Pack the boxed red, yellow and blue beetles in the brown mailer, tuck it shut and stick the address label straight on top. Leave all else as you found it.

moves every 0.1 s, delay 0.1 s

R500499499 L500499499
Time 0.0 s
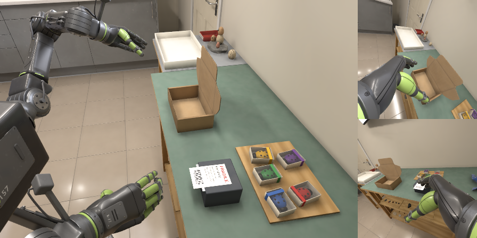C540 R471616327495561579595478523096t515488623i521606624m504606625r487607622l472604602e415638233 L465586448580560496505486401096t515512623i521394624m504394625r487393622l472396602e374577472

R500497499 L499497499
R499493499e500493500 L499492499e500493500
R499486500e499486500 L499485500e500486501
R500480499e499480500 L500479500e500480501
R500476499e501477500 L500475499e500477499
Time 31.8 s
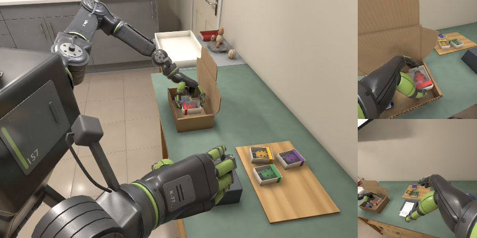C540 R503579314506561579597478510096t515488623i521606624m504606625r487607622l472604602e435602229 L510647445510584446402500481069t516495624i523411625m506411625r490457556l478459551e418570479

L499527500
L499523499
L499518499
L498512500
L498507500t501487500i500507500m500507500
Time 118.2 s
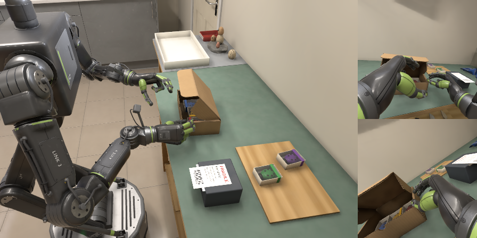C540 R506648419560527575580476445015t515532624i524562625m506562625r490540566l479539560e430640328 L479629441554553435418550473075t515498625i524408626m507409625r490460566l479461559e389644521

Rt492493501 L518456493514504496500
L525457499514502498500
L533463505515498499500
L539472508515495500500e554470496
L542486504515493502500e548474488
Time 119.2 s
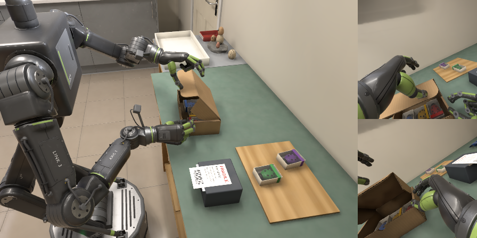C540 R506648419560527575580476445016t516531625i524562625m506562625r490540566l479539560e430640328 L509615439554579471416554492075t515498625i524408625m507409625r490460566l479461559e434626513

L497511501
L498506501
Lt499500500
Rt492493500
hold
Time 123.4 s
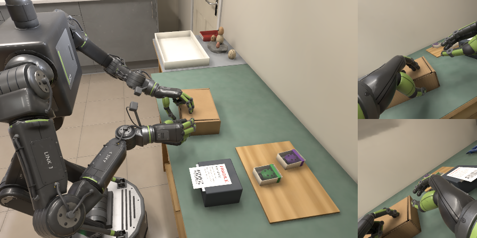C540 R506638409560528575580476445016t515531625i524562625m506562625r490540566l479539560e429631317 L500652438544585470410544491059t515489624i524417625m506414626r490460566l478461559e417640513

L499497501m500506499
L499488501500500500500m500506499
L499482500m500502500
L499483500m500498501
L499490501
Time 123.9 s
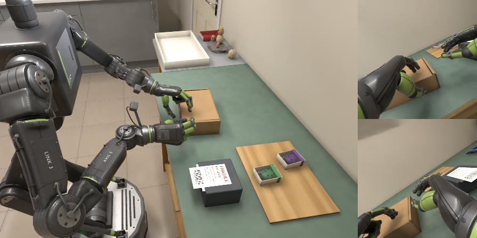C540 R506638409560527575580476445015t515531625i524562625m506562625r490540566l479539560e429631317 L500647438544585470410543491057t515489624i524417625m506419625r490460566l478461559e418639514

L499495501
hold
hold
hold
R499499498497500500500t500495500i500505500m500506500 L500495501
R499499495495500499500 L501490502500501500500
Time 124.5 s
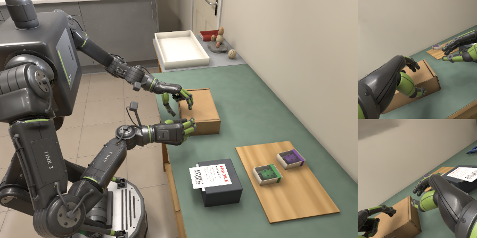C540 R506639408560529574580475445021t515529625i524565625m506565625r490540566l479539560e430631317 L500645438544585470410543491057t515489624i524417625m506418626r490460566l478461559e419639514

R498499490491500498500 L504484505501503502500e513486508
R498500486488500498500 L509480510503505504500t500493500i500506500m500506500
R498500482484500498500 L514479516504508507500t500487500i500512500m500512500
R497500479482500497500 L518480521504511509500t500488500i500512500m500512500
R496501477481500497500e500475481 L520483526504514510500t500490500m500506500
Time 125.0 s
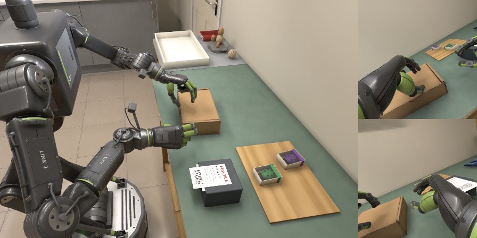C540 R505639400561543566579460453026t515527625i524567625m506568625r490540566l479539560e429623310 L506637444532590470406535504036t515479624i524428626m506428626r490460566l478461559e428626521

R495502476481499497500 L520486529504515511500t500498500i500506500m500505500
R495501475481499496500 L518489530503516510500t500498500
R494502474481499497500 L517492532501517510500m500502499
R493502473482500497500 L516495533499517509500t501484496i499507498m500508497r500499498l501500499
R493502471482500497500 L515496534498517508500t500496499i499502499m500503499r500499500l501500500
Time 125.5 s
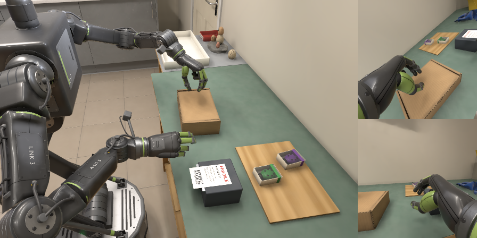C540 R503641385564560548576442472026t515527625i524567625m506568625r490540566l479539560e427609300 L515632460506594468407517533021t516471623i524436625m506435624r490460565l478461559e432609531

R492503470481499497500 L514498534497517507500t501488497i499506498m500506498r500500498l500500499
R492502470481499496500 L512499533496516507500t499507502i501496501m500496502r500500501l500500501
R491503469481500496500 L509499528495514505500
R491503468481500497500 L507499523496512503500t499508502
R492504470482500497500 L504500514498508502500
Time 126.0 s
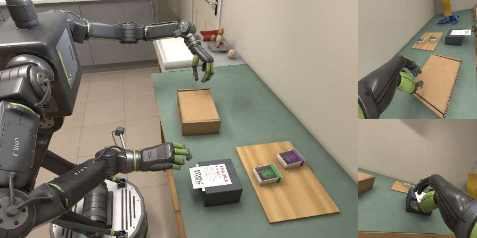C540 R499644367568569526572431495026t515527625i524567625m506568625r490540566l479539560e423592294 L520631476486591462418511556023t515472624i524434625m506434626r490460566l479461559e437605529

R495504472484500497500 L501499508499504501500
R500506478488500497500
R505507486491500498500 L499500502
R508507494 L499500501500500500500
R509505498498501500500
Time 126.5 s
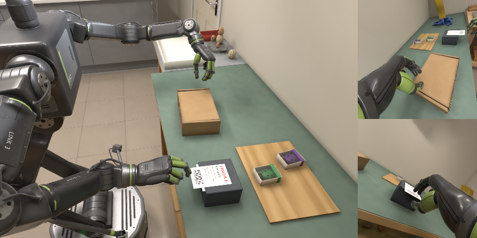C540 R501648357571570512569428510026t515527625i524567625m506568625r490540566l479539560e422587293 L521631478484591461420511559024t515473624i524434625m506434626r490460566l479461559e438604528

R505502501
R502500501
hold
hold
hold
R501500501
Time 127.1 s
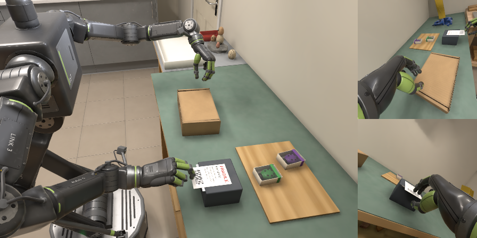C540 R503648357571570511569428510026t515527625i524567625m506568625r490540566l479539560e422589294 L521631478484591461420511559024t515473624i524434625m506434626r490460566l479461559e438604528

R505502502
R510502503
R514502503
R515501503
R514500503t500507500i500495500m500496500
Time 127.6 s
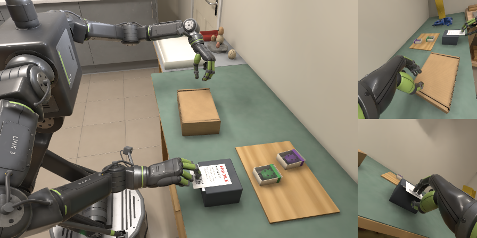C540 R509650358571570511569429510026t515527625i524567625m506568625r490540566l479539560e424594295 L521631478484591461420511559024t515473624i524434625m506434626r490460566l479461559e438604528

R510498502
R506497501t500506500i500495500m500496500
R502496501t500505500i500495500m500496500
R499496501t500505500i500495500m500496500
R498495501t500505500i500495500m500496500
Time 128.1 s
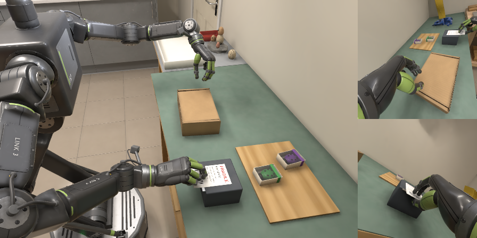C540 R512649358571570511569428510009t515536625i524560626m506561625r490540566l479539560e424595295 L521631478484591461420511559024t515473624i524434625m506434626r490460566l479461559e438604528

R498494500t500505500i500499500m500496501
R499493500t500505500m500496501
R499493500t500505500m500495500
R499494501t500501500m500494500
R499495501t501504499i499498500m500498499
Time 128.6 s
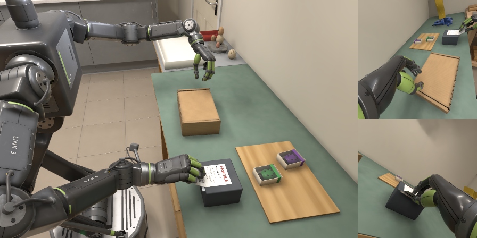C540 R512646358571570511569429510001t515541625i524558626m506555626r490540566l479539560e424593295 L521631478484591461420511559024t515473624i524434625m506434626r490460566l479461559e438604528

R499496501t501508497i499496499m500497498r500500499l500500499
Rt501512496i499494498m500496497r500500497l500500497
Rt501510496m499494497
Rt501510496i499495498m499493496r500500497l501500497
Rr500500497
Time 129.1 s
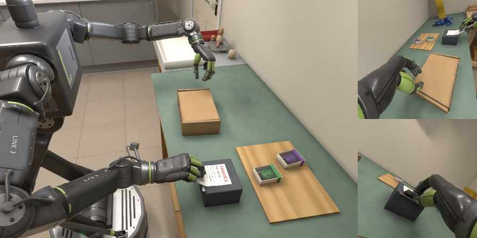C540 R512646358571570511569428510000t515543624i523555625m506555625r490540563l479539557e424593295 L521631478484591461420511559024t515473624i524434625m506434626r490460566l479461559e438604528

Rr500500497l501501498
Rr500500497l500500498
hold
R498498500m500493497r500501497l500500498
R498496500
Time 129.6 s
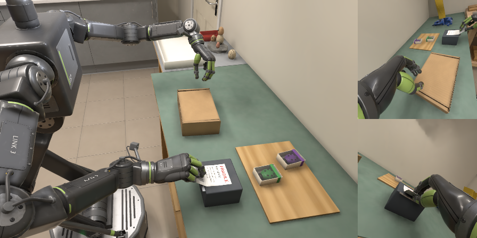C540 R512646358571570511569428510000t515543624i523555625m507555625r490541558l479540553e424593295 L521631478484591461420511559024t515473624i524434625m506434626r490460566l479461559e438604528

R497493500
R497487500r499501499l500501499
R497481500
R496476500
R496472501r500501499l500501499
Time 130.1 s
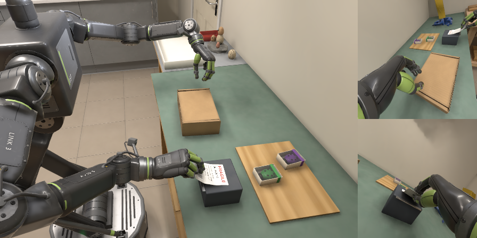C540 R511639358571570511569429510000t515543624i523555625m507554625r490541557l478541552e423587294 L521631478484591461420511559024t515473624i524434625m506434626r490460566l479461559e438604528

R498469506
R501469512502500499500
R507472522503501499500
R512475532504501499500
R514479541504502499500e526548516
